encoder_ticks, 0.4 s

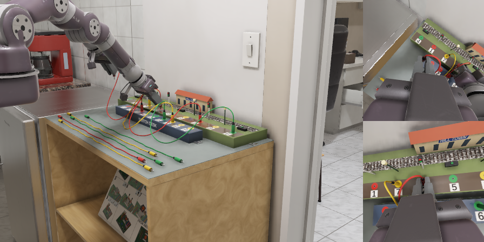R joints -30 68 35 25 -55 21 72, 670 86 68, 67 5 -74, 7 -100 0, 9. L joints -1 -1 80 60 -82 19 104, 556 251 185, 59 31 -75, 47 -88 0, 9. Torso joints 818. Base. Camera -167 -1174 408, 58 77 -27, 80 -61 -1
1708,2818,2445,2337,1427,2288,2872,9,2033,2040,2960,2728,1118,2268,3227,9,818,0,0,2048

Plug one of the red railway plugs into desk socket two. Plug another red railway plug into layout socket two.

1712,2863,2411,2333,1446,2284,2854,0,2034,2047,2954,2726,1121,2267,3224,0,818,0,0,2048
